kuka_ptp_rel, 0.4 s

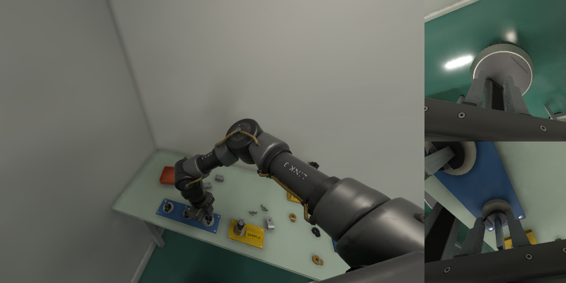R joints 80 -8 -127 78 -67 9 -48, 415 -59 36, -20 -22 -95, 72 -69 0, 36. L joints -33 16 -17 135 20 -100 -147, 190 260 19, 0 0 -100, 50 -87 0, 30. Torso joints 824. Base. Camera 132 -17 747, 73 -15 -67, -21 -98 0

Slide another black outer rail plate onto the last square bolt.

R: PTP_REL {A1 -0.43, A2 -0.15, A3 -0.29, A4 -0.58, A5 0.23, A6 -0.11, A7 -0.27}
R: GRIP(26.0)
